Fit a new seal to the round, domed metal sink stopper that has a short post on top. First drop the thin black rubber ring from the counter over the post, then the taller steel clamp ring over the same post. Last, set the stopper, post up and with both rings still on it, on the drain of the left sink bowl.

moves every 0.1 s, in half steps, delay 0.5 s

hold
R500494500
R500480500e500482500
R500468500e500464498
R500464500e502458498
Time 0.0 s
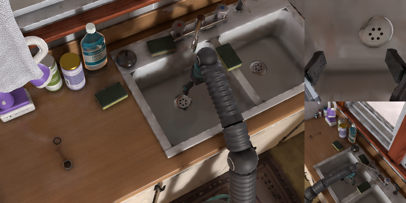C564 R563828427500600500412500453096e596802342

R500476500e500472498
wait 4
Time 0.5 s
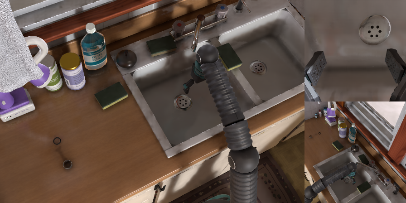C564 R563821427500600500412500453096e596796343

hold
R486490493502508502500
R471476485507516505500
R450458473510526508500
R434448466513536514500
R423440460514542518500
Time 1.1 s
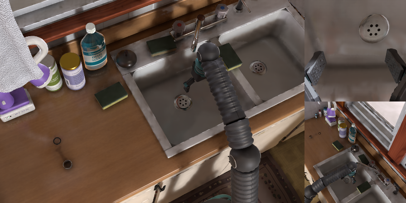C564 R563821427500600500412500453096e596795342

R420436459512542520500
R416440458509542523500
R416442456507544525500
R413448454505544527500
R409452455502542530460
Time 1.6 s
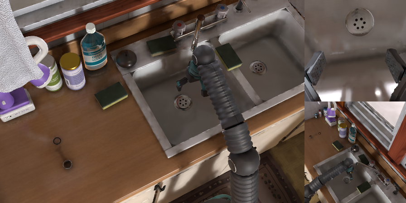C564 R551811421493599509404496474096e593792336

R407460451498542531460
R405470452496542533460
R402478448495540536500
R402484448491538536500
R400492449489538537467
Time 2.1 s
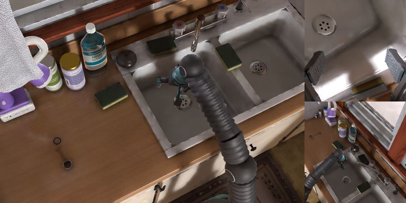C564 R528796409478595522404475512096e589791330

R400498449485536538500
R400500447483534538500
R402500448479532539500
R400498449477530539500
R400500449475530538500
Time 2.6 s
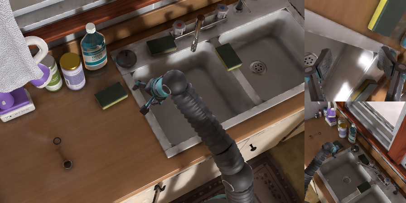C564 R502789395460587528427451547059e585790322

R400500447471528538500
R402502448467526539500
R400508450465524538500
R400516449463522538500
R404524448458520537500
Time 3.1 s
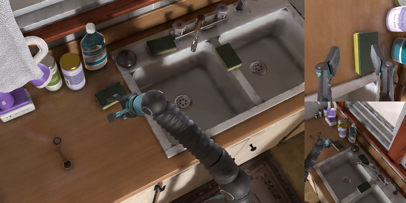C564 R476789381441575529464444574054e581790317

R409530453458518535500
R421536461461516530500
R436534466465512527500
R453528477473508520500
R469520486482504512500
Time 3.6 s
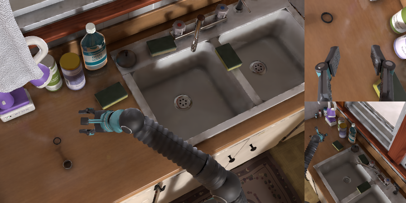C564 R449791366424561523500465594054e573792315

R487510494491502506500
hold
R500500500
hold
R500502500500500500487
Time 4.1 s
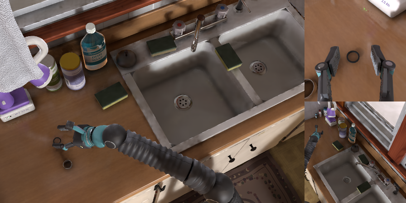C564 R432799357414548515516497599054e569794314

R503510504
R503520505
R503522505
R503516504
R502508502
hold
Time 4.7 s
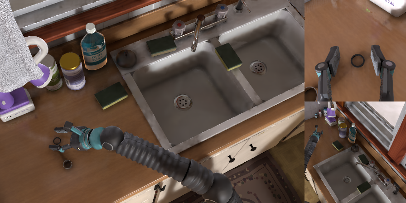C564 R431800356413547514516500599054e569794314

R500500500
R500500500500500500478
hold
hold
hold
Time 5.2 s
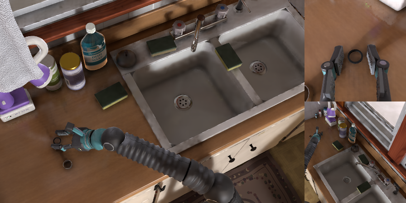C564 R431804357413547514516500599041e570794314

hold
hold
R505486507500502500500
R512468518500506500500
R526446538500510502500
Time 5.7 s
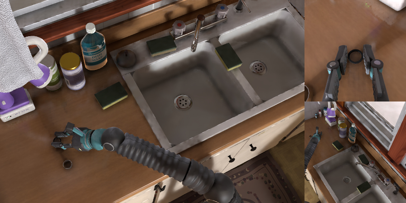C564 R431804357413547514516500599027e570794314

R535440554500514502500
R549444570500516502500
R555458583500518502500
R561472590500518502500
R561484592502516502500
R563490591502516502500
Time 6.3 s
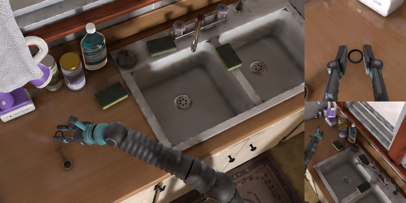C564 R437793366414546521524500597027e571794315

R563492591500516500500
R563494591500516500500
R563494591500518502500
R563492591502518502500
R563492591502516500500
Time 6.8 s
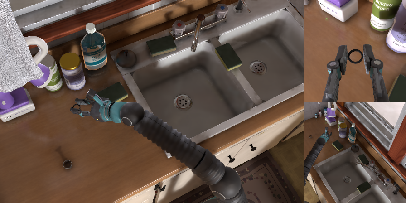C564 R451787388417545533537500593027e577792320

R563494593500516500500
R563494591500516502500
R561496592502516502500
R561496590502516502500
R554498579502516502500
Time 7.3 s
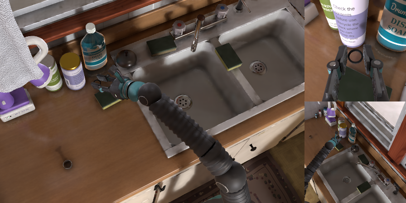C564 R468786413422544545550500587027e581792326

R545498564502512502500
R532500549500508500500
R523498532500506500500
R511498516
hold
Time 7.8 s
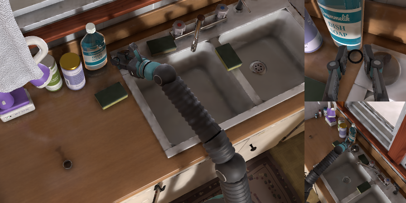C564 R484784436429542556562500579027e582795334

hold
R500500498
R500502498
R502512502
R505524505
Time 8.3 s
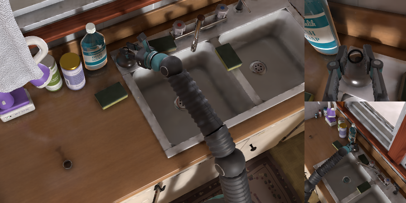C564 R489784444431542559565500576027e582797338

R505532505
R502536502
R502532500
R502526500500500500513
R500516500
R500506500
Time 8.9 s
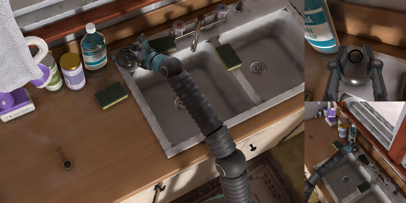C564 R490788445431542559565500576027e584795337

hold
hold
hold
hold
hold
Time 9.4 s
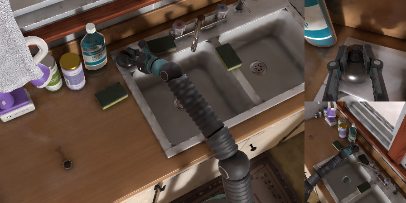C564 R490794445431542559565500576027e585794335

R512490487
R521480471500500500514
R521470441500496500500
R506476417500490498500
R480482402500486498500
R456494401498484498500
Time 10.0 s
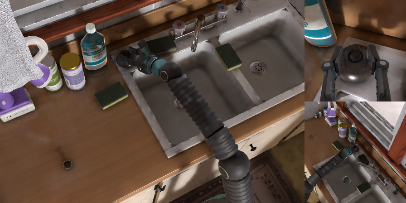C564 R490794444431542559565500576040e586794334

R443498399498482498500
R443498399498480498500
R443498399498480498500
R443500399500482498500
R443498399500482500500
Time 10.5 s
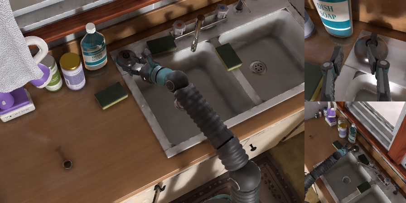C564 R490789425427543554559500580053e592788321

R443500399498480498500
R444500401498480498500
R443498399500482500500
R443498399500482500500
R443500399500480498500
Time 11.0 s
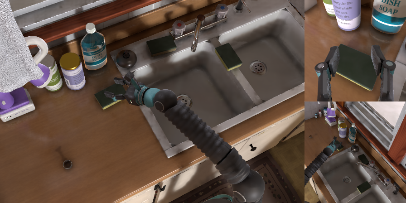C564 R475788398420544541545499589054e593786313

R446504401498480498500
R445510399498480498500
R448518400500480498500
R450524404500480498500
R459528416498482500500
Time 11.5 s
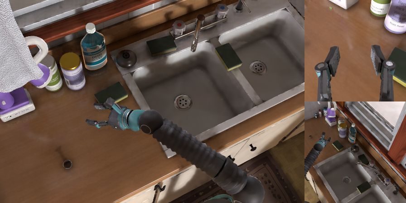C564 R460788371415545527530499595054e590786309

R468530429498486500500
R478526449500490500500
R485518466500492500500
R493510485
hold
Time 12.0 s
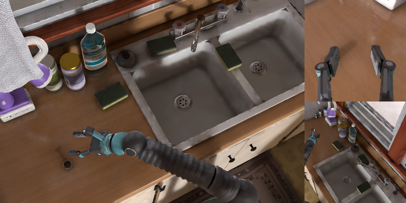C564 R446793345412547512513500599054e586787306

hold
hold
hold
R502512502500500500489
R505526505
